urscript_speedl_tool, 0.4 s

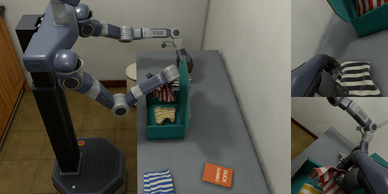R 96 1067 1206, 0 99 11, -3 -11 99, 1, tips 16 40 123, 22 54 125, 4 56 124, -13 50 121, -27 53 109. L 223 1166 1458, 1 100 -3, -50 3 86, 47, tips 15 -15 124, 21 -77 125, 4 -77 125, -13 -78 122, -28 -80 109. Base. Camera 2044, 0 69 72, 100 0 0

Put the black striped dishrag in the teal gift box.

speedl(in_tool([-0.004, -0.024, 0.095, 0.00, 0.00, 0.00]), a=5) # right
rq_move(255) # right
set_thumb([0.000, 0.000, 0.000]) # right
set_index([0.000, 0.000, 0.000]) # right
set_middle([0.000, 0.000, 0.000]) # right
set_ring([0.000, 0.000, 0.000]) # right
set_little([0.000, 0.000, 0.000]) # right
speedl(in_tool([-0.014, -0.026, 0.042, 0.01, 0.00, 0.12]), a=5) # left
rq_move(129) # left
set_thumb([0.000, 0.000, 0.000]) # left
set_index([0.000, 0.000, 0.000]) # left
set_middle([0.000, 0.000, 0.000]) # left
set_ring([0.000, 0.000, 0.000]) # left
set_little([0.000, 0.000, 0.000]) # left
set_base([0.000, 0.000, 0.000])
